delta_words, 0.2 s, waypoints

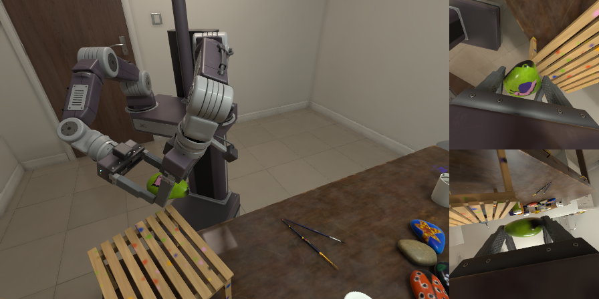R -165 373 422, 86 38 -35, 38 0 93, 85. L -138 374 411, -41 90 16, -38 0 -93, 82. Camera 1313, -2 55 84, 100 4 0

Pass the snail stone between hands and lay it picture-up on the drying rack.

R right 0 tipaway 0 close 10 L right 1 tipaway 0 open 28
